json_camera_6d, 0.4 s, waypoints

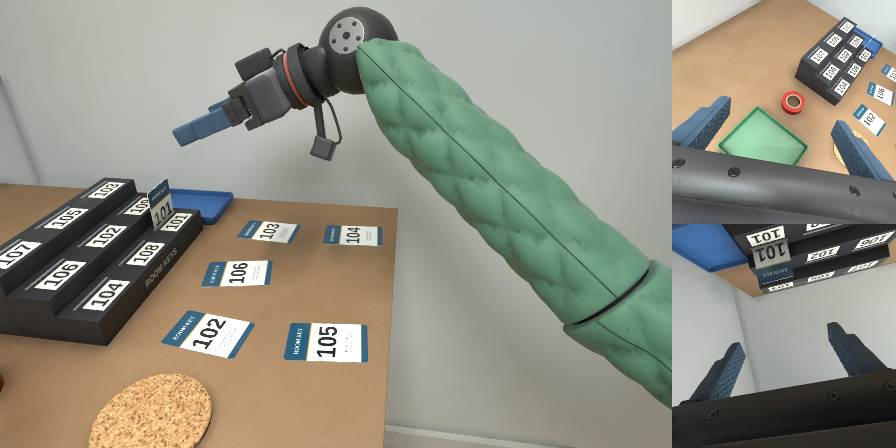R -163 -127 535, -90 29 32, -15 49 -86, 90. L -332 48 177, -30 18 94, 93 -15 33, 110. Camera 338, -1 -87 -50
{"right": {"position": [-0.163, -0.127, 0.535], "rotation": [0.404, 0.823, 0.399, -0.152, 0.490, -0.858], "gripper": 0.090}, "left": {"position": [-0.332, 0.048, 0.177], "rotation": [-0.200, -0.972, 0.122, 0.933, -0.151, 0.326], "gripper": 0.110}}

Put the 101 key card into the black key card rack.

{"right": {"position": [-0.162, -0.131, 0.533], "rotation": [0.401, 0.824, 0.400, -0.150, 0.490, -0.859], "gripper": 0.090}, "left": {"position": [-0.332, 0.047, 0.177], "rotation": [-0.199, -0.972, 0.122, 0.933, -0.150, 0.326], "gripper": 0.110}}
